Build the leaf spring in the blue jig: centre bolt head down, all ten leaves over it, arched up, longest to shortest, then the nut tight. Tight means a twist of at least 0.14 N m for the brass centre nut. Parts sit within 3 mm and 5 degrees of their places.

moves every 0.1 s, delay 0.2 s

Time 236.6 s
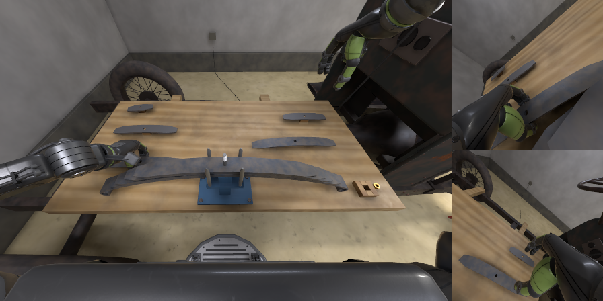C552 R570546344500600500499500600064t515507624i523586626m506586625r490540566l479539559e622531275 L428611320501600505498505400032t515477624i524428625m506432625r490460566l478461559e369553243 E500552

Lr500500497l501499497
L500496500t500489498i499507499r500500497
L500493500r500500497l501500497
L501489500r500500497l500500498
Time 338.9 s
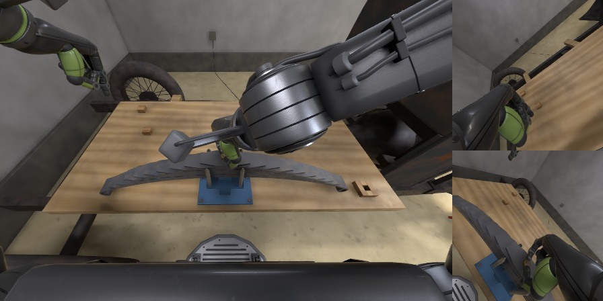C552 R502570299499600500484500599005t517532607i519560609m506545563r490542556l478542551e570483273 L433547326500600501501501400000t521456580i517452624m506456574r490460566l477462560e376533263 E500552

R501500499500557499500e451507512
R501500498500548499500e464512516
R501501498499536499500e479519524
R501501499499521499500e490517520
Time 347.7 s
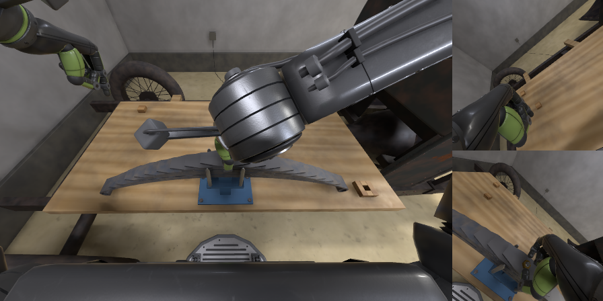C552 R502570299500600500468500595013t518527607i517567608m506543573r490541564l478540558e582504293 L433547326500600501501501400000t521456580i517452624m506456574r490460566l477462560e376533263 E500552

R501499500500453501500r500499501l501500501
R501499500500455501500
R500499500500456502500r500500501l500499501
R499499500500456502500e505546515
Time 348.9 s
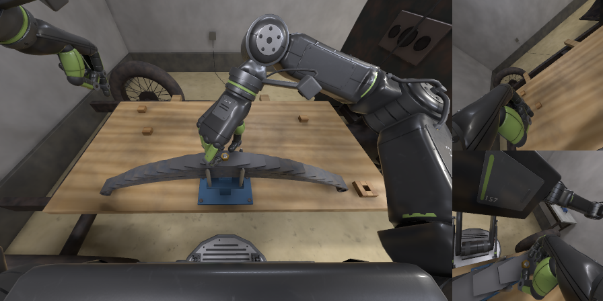C552 R502570298499600500456500410013t518527607i517567608m506543574r490540566l478539560e580545309 L433547326500600500501500400000t521456580i517452624m506456574r490460566l477462560e376533263 E500552

R501500498501454499500e465477504
R501500498501466499500e476474500
R502499499501481499500
hold
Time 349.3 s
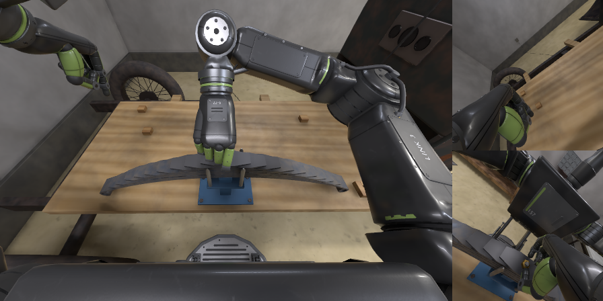C552 R502570298499600499513499401013t518527607i517567608m506543574r490540566l478539560e565539312 L433547326500600500501500400000t521456580i517452624m506456574r490460566l477462560e377533263 E500552

R501500500500499500500
R501500499
Rt500504500i500497500
R501500498501497500500t500505500i500495500e498492499 L499504496500503500500
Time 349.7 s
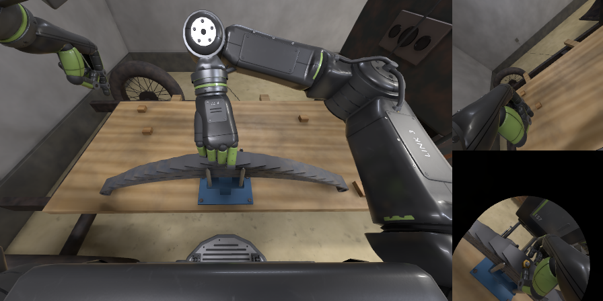C552 R502570298500600499518499402013t518527607i517567608m506543574r490540566l478539560e564538312 L433546326500600500501500400000t521456580i517452624m506456574r490460566l477462560e377533263 E500552

R501501498501493500500e496486498 L497512493500507500500
R501501498500494500500i501495500 L493522489500513500500
Ri501495500 L490530485500518500500
Rt500497500i501495500 L488536483500521500500
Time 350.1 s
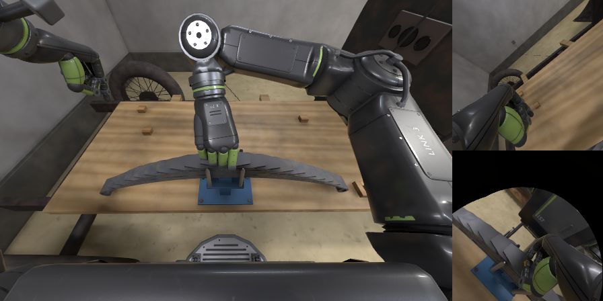C552 R502571298500600500525500403006t518531607i518562608m506543574r490540566l478539560e563535311 L432553323500600500490500401000t521456580i517452624m506456574r490460566l477462560e373538258 E500552

Ri500497500 L488539481500523500500
Rt501506497i501495497m500500499r500500499l501501499 L488540481500523499500
R501500500t501515493i502488492m500500497r500500497l501501498 L488541482500523499500
R501500500500508500500t502522488i504482487l501500497 L490539485500519500500
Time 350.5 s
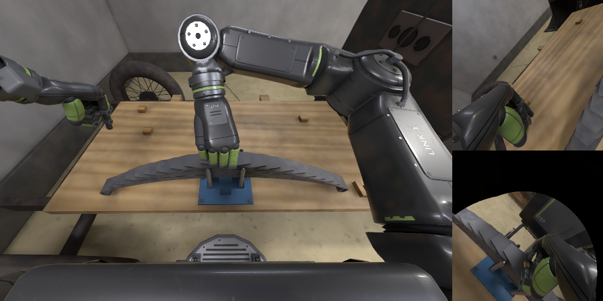C552 R502571298500600499525499403005t518531606i519558608m506543574r490540566l479539559e563535311 L425572315501600500453500412000t521456580i517452624m506456574r490460566l477462560e369547240 E500552

R501500500500519500500m500500497r500500497l501500497e513497498 L493536487500514500500
R501500500500532500500t502522488i505479486m500500497r500500497 L496533490500509500500
R501500500500543500500i505479485m500500497r500500497l500500498 L498531493500505500500
R501500500500548500500t502521487m500500497r500500497l500500498 L500529495
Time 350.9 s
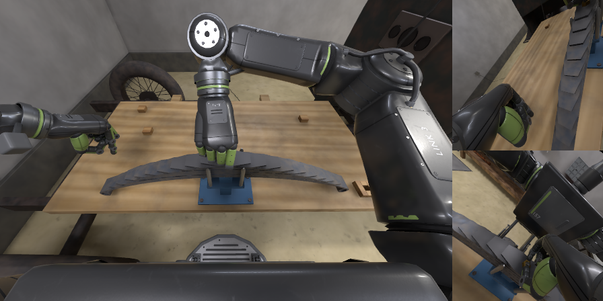C552 R502570298500600500489500401004t518532607i518559609m506544570r490540562l479539556e570534310 L422588310501600500437500422000t521456580i517452624m506456574r490460566l477462560e369551229 E500552

R501500501500549500500 L500527496
R501500501500549500500m500500497r500501497l500501498e542490482 L500523496
R501500500500548500500 L500518497
R501500500500540500500m500500497r500501498l500501498 L501510498501500501500
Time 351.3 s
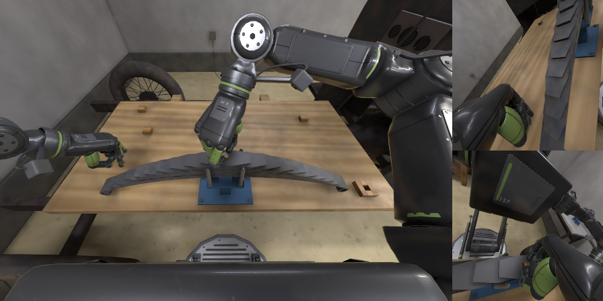C552 R502570298500600500431500427004t518532607i518559609m507544567r490540559l479540554e587532305 L422599309501600499437500423000t521456580i517452624m506456574r490460566l477462560e369551225 E500552

R501499500500530501500e520485484 L501503499
R501499500500518501500m500501498r500501498l500501499 L501500500500500500500
hold
hold
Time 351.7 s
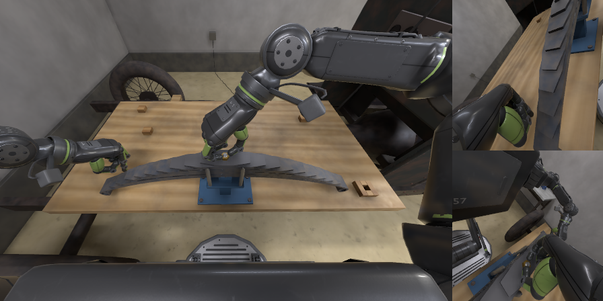C552 R501570299500600500406500466004t517532607i518559609m507544564r490541557l478541552e596526298 L422602308501600500437500423000t521456580i517452624m506456574r490460566l477462560e368551225 E500552

Rm500501499r499502499l500501499
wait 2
L502498500
hold
L502498499
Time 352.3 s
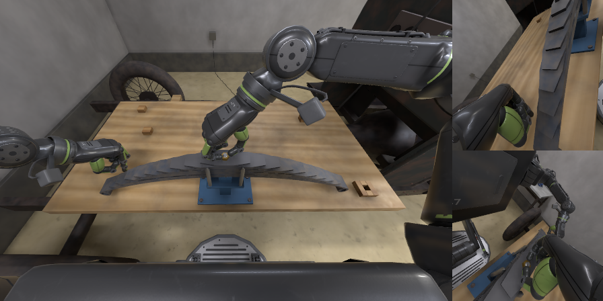C552 R501570299500600500406500467005t517532607i518559609m507545563r489543556l478542551e597526298 L422602308501600500437500423000t521456580i517452624m506456574r490460566l477462560e368551225 E500552

hold
L501499500
R501500500500503500500
R501500500500510500500
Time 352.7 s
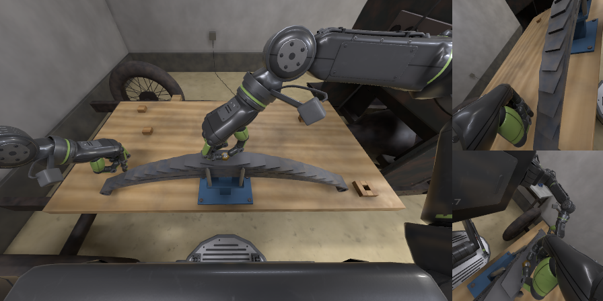C552 R501570299500600500406500467005t517532607i518559609m507545563r489543556l478542551e597526298 L422602308501600500437500423000t521456580i517452624m506456574r490460566l477462560e368551225 E500552

R501500500500518500500
R502500500500526500500
R502500500500532500500e507471480
R502500500500534500500
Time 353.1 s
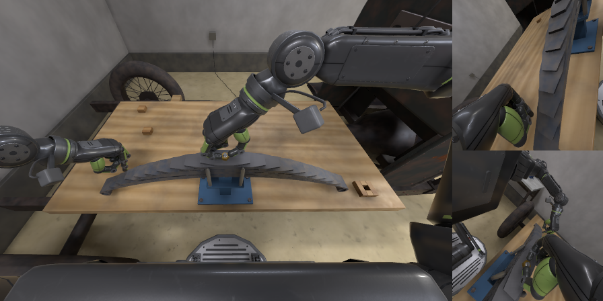C552 R501570299500600500400500492005t517532607i518559609m507545563r489543556l478542551e600521294 L422602308501600500437500423000t521456580i517452624m506456574r490460566l477462560e368551225 E500552

R502500499500535500500
R502500499500535500500
R502500499500532500500e484464481
R502500499500525500500
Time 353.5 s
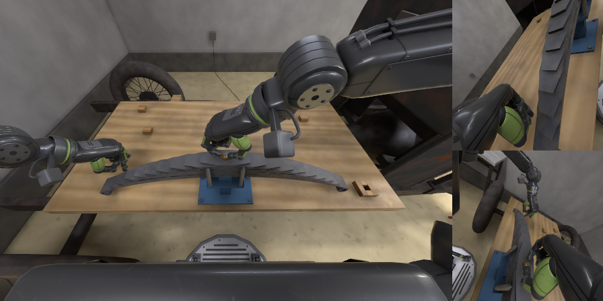C552 R501570299500600500412500548005t516532607i518560609m507545563r489543556l478542551e598506285 L422602308501600500437500423000t521456580i517452624m506456574r490460566l477462560e369551225 E500552

R502500499500517500500
R502500500500509500500
hold
hold
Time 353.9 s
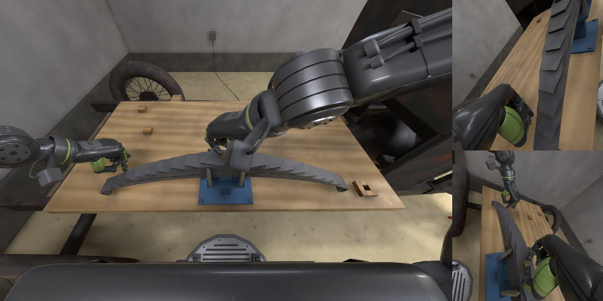C552 R501570299499600501424499565005t515533607i518560609m507545563r489543556l478542551e594498281 L422602308501600500437500423000t521456580i517452624m506456574r490460566l477462560e369551225 E500552

R502501500499509499500
R502501500499518499500e482482493
R503501500500527499500
R503501500500534499500
